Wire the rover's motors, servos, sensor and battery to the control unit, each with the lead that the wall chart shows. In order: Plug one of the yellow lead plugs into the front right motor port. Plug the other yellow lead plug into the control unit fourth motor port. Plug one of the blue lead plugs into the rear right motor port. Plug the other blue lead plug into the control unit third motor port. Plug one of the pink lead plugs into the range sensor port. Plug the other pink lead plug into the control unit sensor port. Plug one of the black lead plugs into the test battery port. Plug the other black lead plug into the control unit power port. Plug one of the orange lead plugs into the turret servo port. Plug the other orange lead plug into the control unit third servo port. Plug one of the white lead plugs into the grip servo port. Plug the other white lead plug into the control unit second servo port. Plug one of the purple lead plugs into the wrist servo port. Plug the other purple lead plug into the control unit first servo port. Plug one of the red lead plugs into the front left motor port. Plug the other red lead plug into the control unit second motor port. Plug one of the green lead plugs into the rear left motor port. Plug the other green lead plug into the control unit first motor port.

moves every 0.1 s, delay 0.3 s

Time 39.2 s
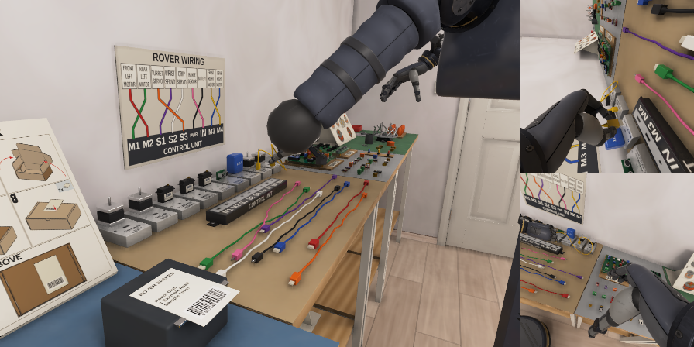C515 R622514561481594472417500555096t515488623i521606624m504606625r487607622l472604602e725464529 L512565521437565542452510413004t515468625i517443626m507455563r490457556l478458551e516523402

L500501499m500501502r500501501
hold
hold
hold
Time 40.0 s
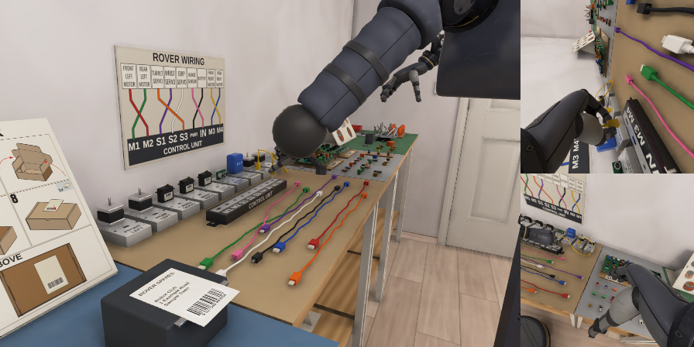C515 R622514561481594472417500555096t515488623i521606624m504606625r487607622l472604602e725464529 L512569520437565542452510413004t515468625i516442626m507456565r490458557l478458552e516524403

L500504500
L500504499501500499500
L499503499502500499500
L499503499
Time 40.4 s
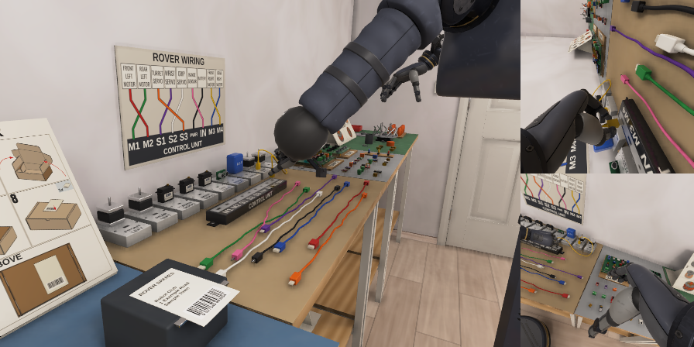C515 R622514561481594472417500555096t515488623i521606624m504606625r487607622l472604602e725464529 L512572520436565540453508412004t515468625i516442626m507456565r490458557l478458552e517524403

Lt503490497i502510497
Lt503488496i502512496m500500499l501500500
L499502499500500499500t503487496i502514495m500499498r500499499
Lt503486496i503515495l500500499
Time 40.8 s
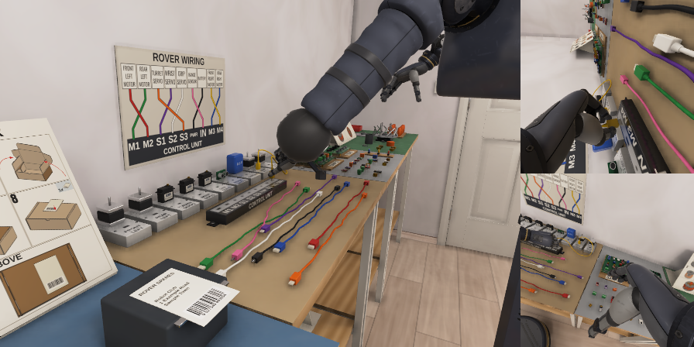C515 R622514561481594472417500555096t515488623i521606624m504606625r487607622l472604602e725464529 L512572520437565542453510412004t514468625i516442626m507456565r490458557l478458552e518525403

L500502499500500500500t503485495i503516494
Lt503484495i503517494
hold
hold
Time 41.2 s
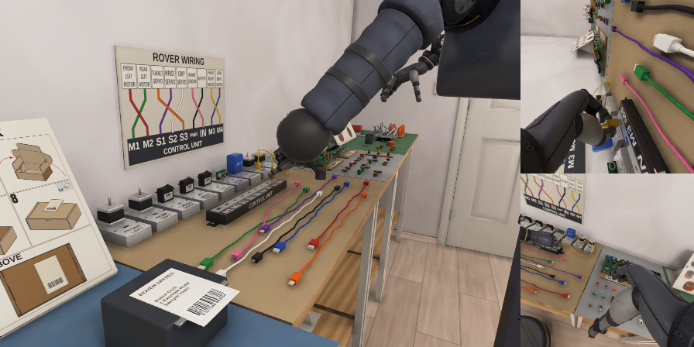C515 R622514561481594472417500555096t515488623i521606624m504606625r487607622l472604602e725464529 L512572520437565542453511413004t515467624i516442626m507455563r490457557l478458551e518525402

L499504499t503481494i503521492
L499506499500499499500t505471488i505531485m500500501l501500501
L499507498500498499500t506465483i505537479
L498508497500498500500i504538478m499500500
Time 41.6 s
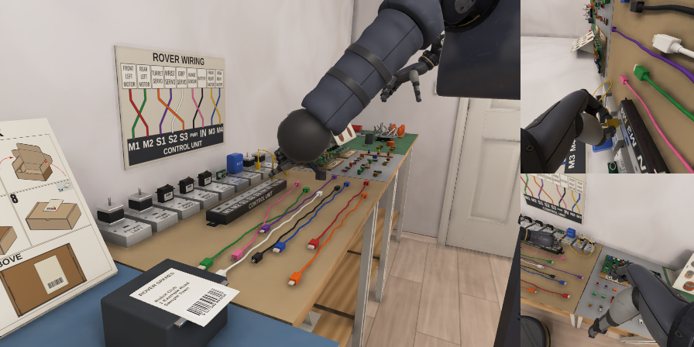C515 R622514561481594472417500555096t515488623i521606624m504606625r487607622l472604602e725464529 L512573520437565542453511413003t515466624i518441626m507455563r490457556l478458551e519525402

L497508498500498500500t509466483i507538478m500500499l500500499
L497509497500498499500i507537479
L497510497
L497511497499498500500
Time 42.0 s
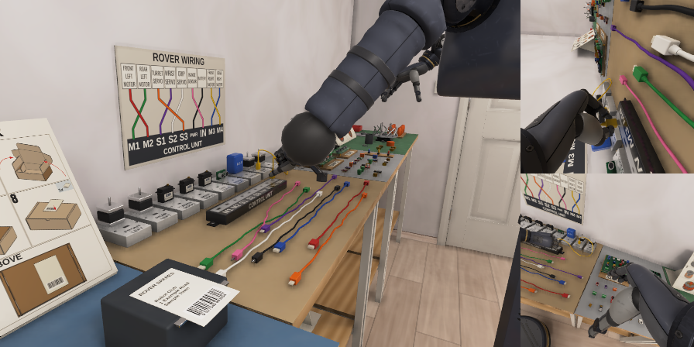C515 R623514561481594472417500555096t515488623i521606624m504606625r487607622l472604602e725464529 L512574520436565542455512412002t512465624i516441626m506455563r490457556l478458551e521527402

L496510497
Lt511467484i508538479
hold
hold
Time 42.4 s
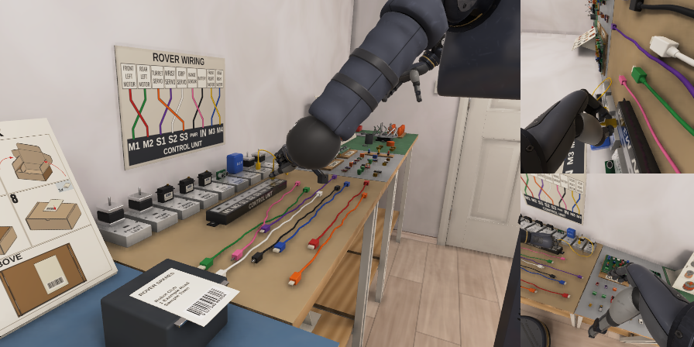C515 R623514560481594472417500555096t515488623i521606624m504606625r487607622l472604602e725464529 L513574520436564542456514411001t511464623i516441626m507455563r490457556l478458551e522528402

L497508498499500499500
L497506498
L496506499499500499500
L495507499t512467484
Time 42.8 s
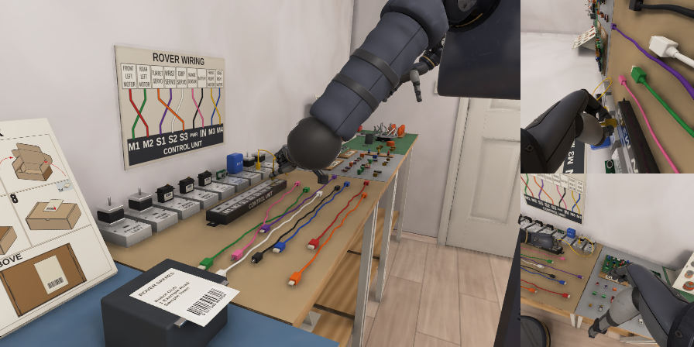C515 R623514560481594472417500555096t515488623i521606624m504606625r487607622l472604602e725464529 L513574520436564542456514411001t512464623i515441626m507455563r490457556l478458551e523529401

L496507498500500499500
L497507496502500498500
L498507496
L499507497
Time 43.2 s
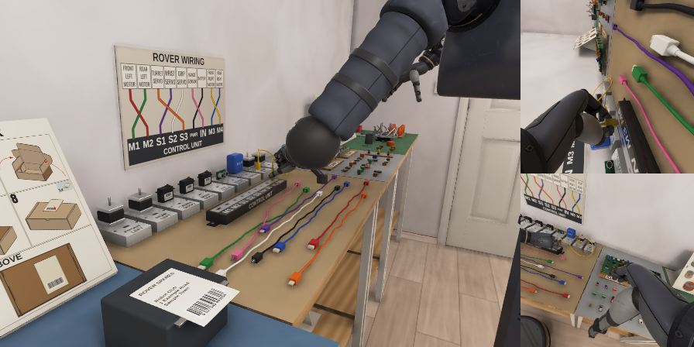C515 R623514560481594472417500555096t515488623i521606624m504606625r487607622l472604602e725464529 L512574520436564543455515412002t512464623i515441626m507455563r490457556l478458551e522528401

L500507499497499500500
L500507499495499501500
L500507500495499502500
L499506500495500502500
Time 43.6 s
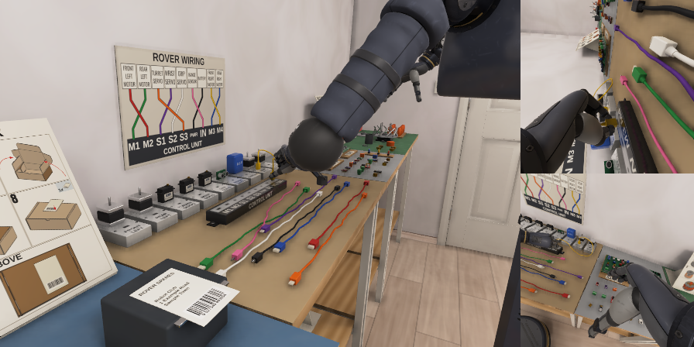C515 R623514561481594472417500555096t515488623i521606624m504606625r487607622l472604602e725464529 L512574520437564545455517412002t513464624i515441626m507455563r490457556l478458551e523529400

L498506500496500501500
L496506501
L496507500500499499500
L496506498502500498500
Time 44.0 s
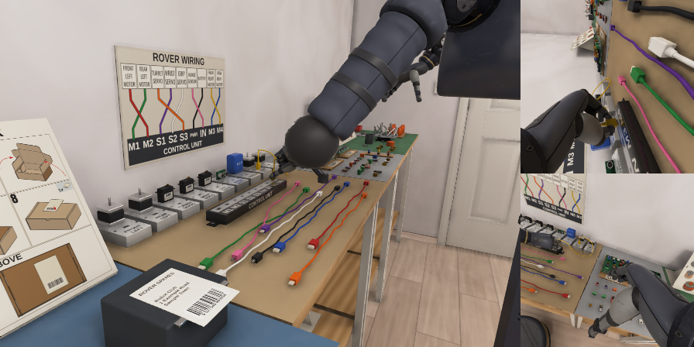C515 R623514560481594472417500555096t515488623i521606624m504606625r487607622l472604602e725464529 L513574520435564541455511411002t513465624i516441626m507455563r490457556l478458551e522528402

L498505497502500498500
L499505498
L499507498501499499500
L498509497502498498500
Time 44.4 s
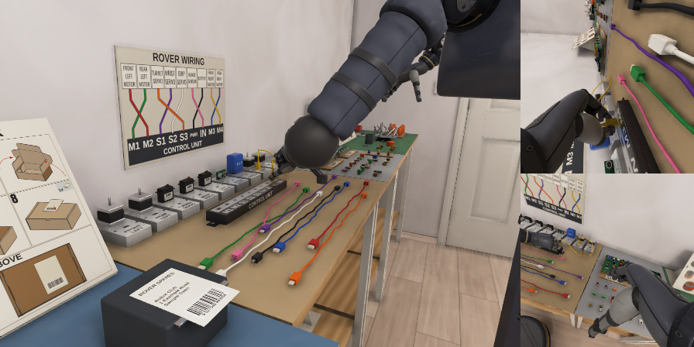C515 R623514560481594472417500555096t515488623i521606624m504606625r487607622l472604602e725464529 L512575520436565542455513412002t515465624i516441626m507455563r490457556l478458551e522528402

L498511497503497498500
L497512497503497498500
L497512497t511467484
hold
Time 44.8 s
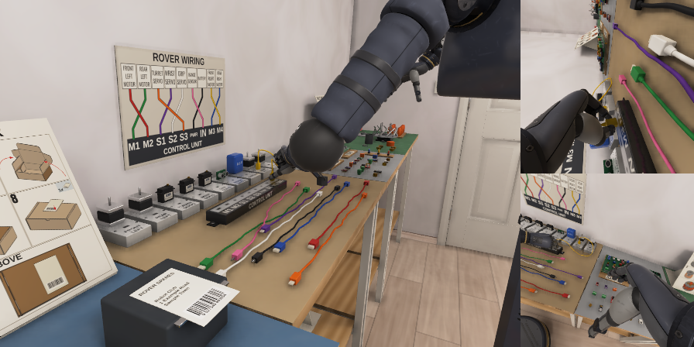C515 R623514560481594472417500555096t515488623i521606624m504606625r487607622l472604602e725464529 L512575520437564544457518412002t514465624i515441626m507455563r490457556l478458551e525530400

hold
L496513497499499498500
L496515497500498498500
L496515497495498500500t506467484
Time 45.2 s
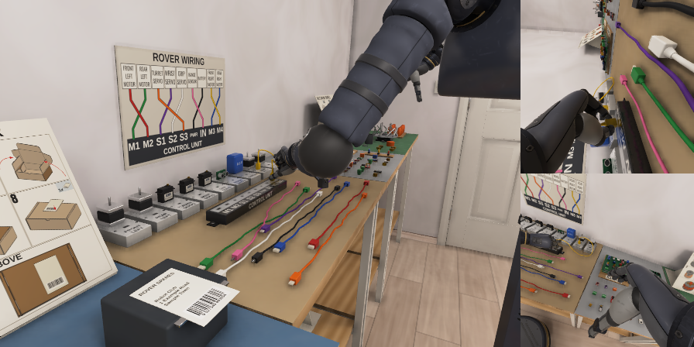C515 R623514560481594472417499555096t515488623i521606624m504606625r487607622l472604602e725464529 L512575520437563545458521412002t513464624i515441626m507455563r490457556l478458551e527532399

L496515497491498502500
L495513497494499501500
L495511496500499499500
L495511496
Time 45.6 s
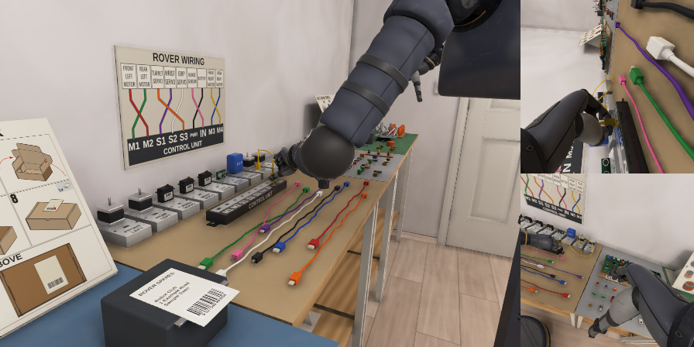C515 R623514560481594472417499555096t515488623i521606624m504606625r487607622l472604602e725464529 L512576520436564542459518410000t509462623i515439627m507455563r490457556l478458551e527531401

hold
hold
hold
L496508499496501500500t506484494i504522492
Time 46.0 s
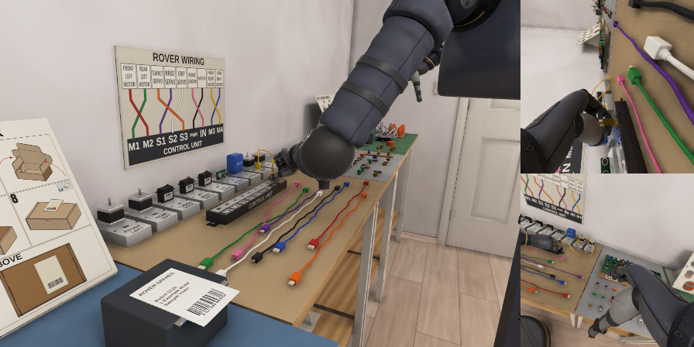C515 R623514560481594472417499555096t515488623i521606624m504606625r487607622l472604602e725464529 L512577519436563543459519411000t508461622i515439627m507455563r490457556l478458551e528532400

L497506500494503501500t501500500i500501500
L497505501493503502500t500501500i500498500
L498503502493503502500t500503500i499498499
R500500501 L500500502496502502500t500503500i500497499
L501500501498501501500t502507500i500494499m500500502r500501502l500501501
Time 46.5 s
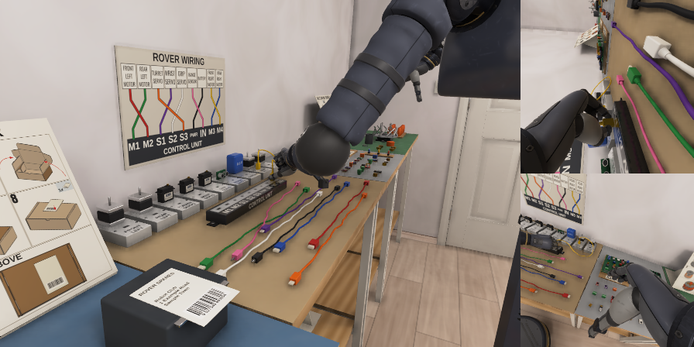C515 R623514560481594472417500555096t515488623i521606624m504606625r487607622l472604602e725464529 L512577519436564542457515411002t508463622i515437627m507455563r490457556l478458551e524530401

R501500500 L502499499t505508501i500496499m500502506r500502505l501502505
L505494497t506505501m500501504r500501504l500501504
L514481491498501501500i500502500m500502505r500503504
L524467485496502502500t502500501i500503500m500502504r500502504l500501504
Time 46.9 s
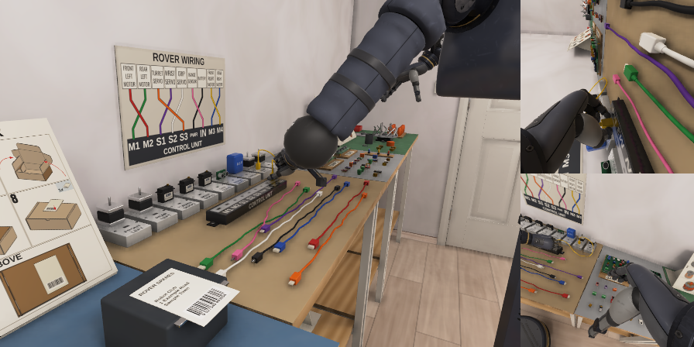C515 R622514561481594472417500555096t515488623i521606624m504606625r487607622l472604602e725464529 L512577520436565540455510411010t509469623i515432626m507455564r490458558l478459551e521528403

L531457479495503502500l501501504e483483489
L532455472494505501500t501499501m499500502l501501504
R499500500 L521459459491511497500m499499502r500500502
L509468449489518492500l500500501
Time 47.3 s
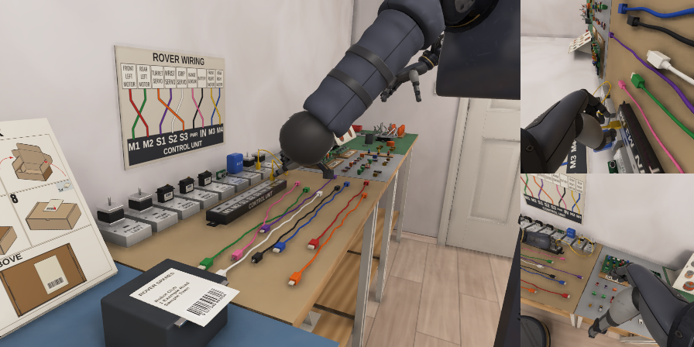C515 R623514561481594472417500555096t515488623i521606624m504606625r487607622l472604602e725464529 L519567515435565539453506412011t514472624i515434625m507458571r490461564l478461557e517523399

L499480452489520491500r500499501
L493489461491518492500m500499501
L491493467491516492500m500499501
L491494469491515492500m500499501
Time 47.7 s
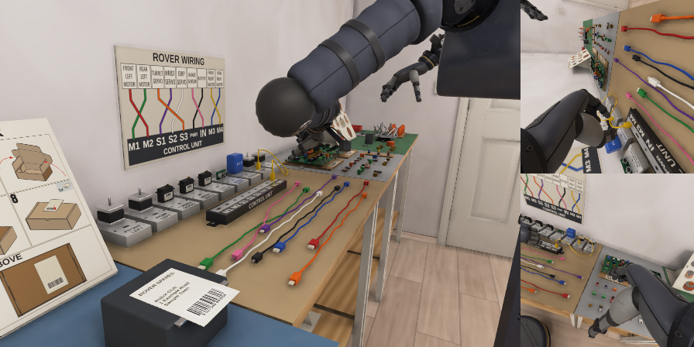C515 R623514561481594472417500555096t515488623i521606624m504606625r487607622l472604602e725464529 L527553500444572541440499420011t515471625i515434625m506458572r490461566l479461560e506509390

L491495470492514493500m500499501
L491497471492514495500
R500500499 L490497471492514495500
L490498467490516495500
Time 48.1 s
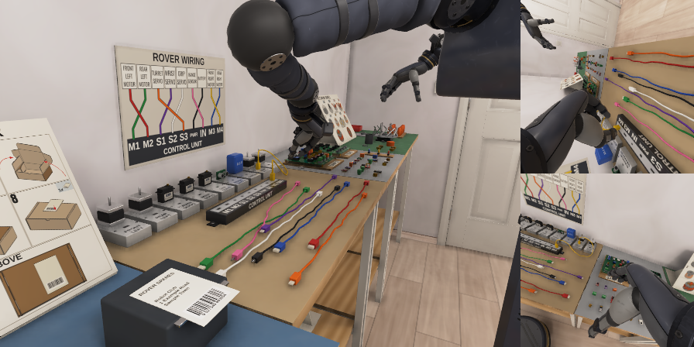C515 R622514561481594472417500555096t515488623i521606624m504606625r487607622l472604602e725464529 L525550485463583542422496438011t515471625i515434625m506457573r490460566l479461560e498485380

L488498457486522494500
L487499448482527494500
L486500445481529494500
L486505444481529496500
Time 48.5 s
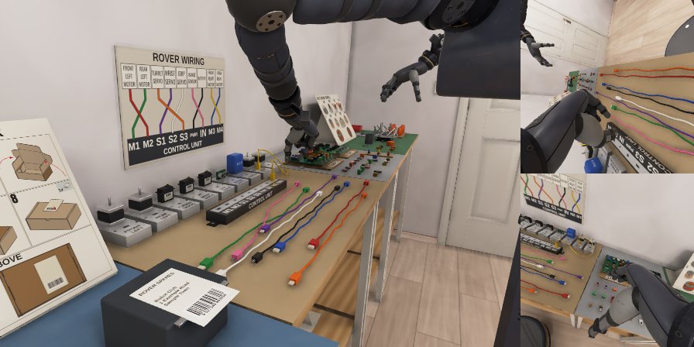C515 R622514561481594472417500555096t515488623i521606624m504606625r487607622l472604602e725464529 L522549469480591536408495460011t515471625i515434625m506456574r490460566l479461560e499472372

L486511443480529499500
L487517443479529501500
L488523444479528503500
L490528450482525504500
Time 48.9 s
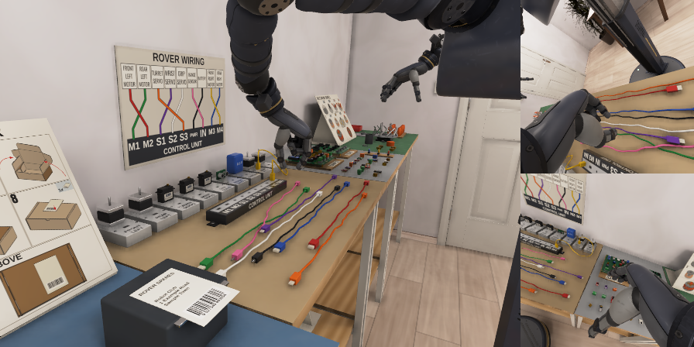C515 R622514561481594472417500555096t515488623i521606624m504606625r487607622l472604602e725464529 L518550448496598518400497497011t515471625i515434625m506456574r490460566l479461560e500470371

L492534462486520504500
L495536476491513503500
L497533489495506502500e497515512
L499524497
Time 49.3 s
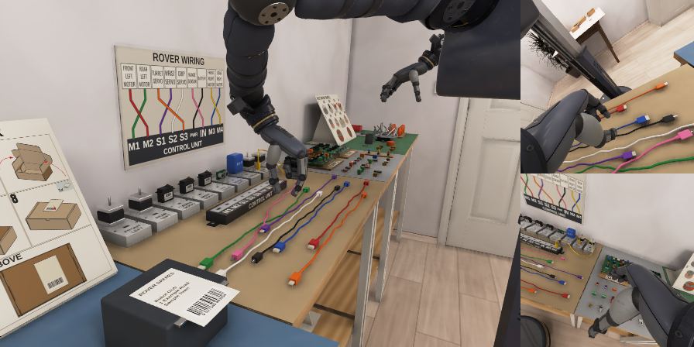C515 R622514561481594472417500555096t515488623i521606624m504606625r487607622l472604602e725464529 L513561422495599490408499540011t515471625i515434625m506456574r490460566l479461560e499475374

L499512501
hold
hold
L501502500493500504500t500503500i500498500
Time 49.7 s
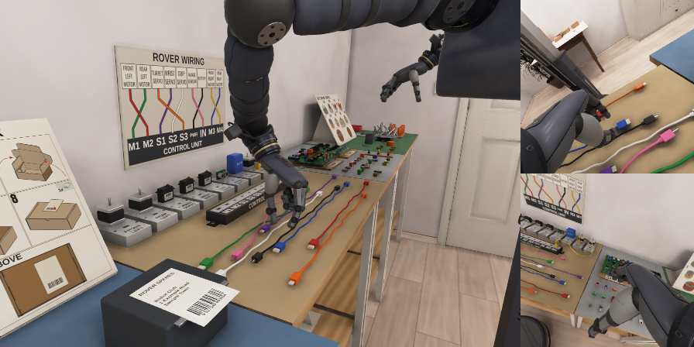C515 R622514561481594472417500555096t515488623i521606624m504606625r487607622l472604602e725464529 L512573417492598484412500548011t515471625i515434625m506456574r490460566l479461560e498480378

L501506501485500508500
L501509502479499512500i500498500
L501510502475499513500
L502512501475499513500
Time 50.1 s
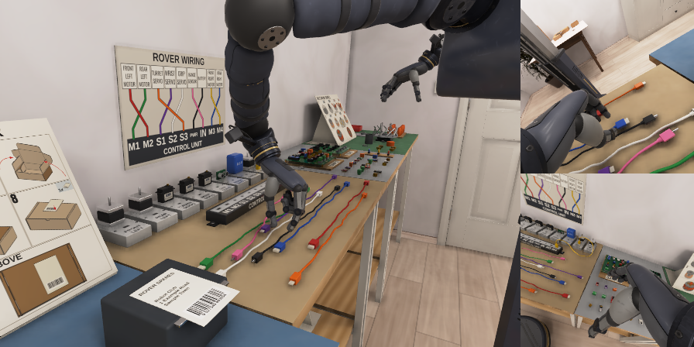C515 R622514560481594472417500555096t515488623i521606624m504606625r487607622l472604602e725464529 L512573417488597478412500548013t515473625i515433625m506456574r490460566l479461560e497484381

L502513500479500512500
L501516499484500509500
L500517499490500506500
L500512499495500503500
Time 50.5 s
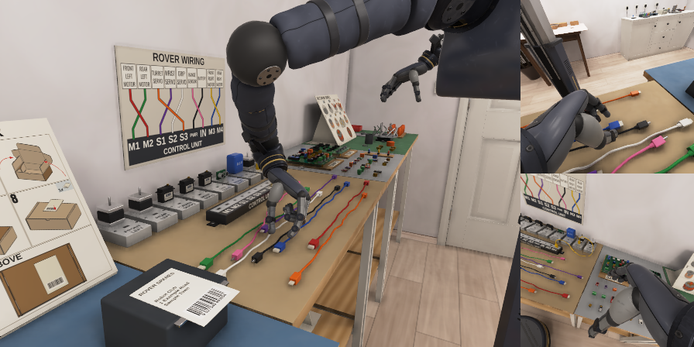C515 R622514561481594472417500555096t515488623i521606624m504606625r487607622l472604602e725464529 L512577417474583450411500546015t515474625i515432625m506456574r490460566l479461560e498494392

hold
hold
hold
Lt500494500i500505500
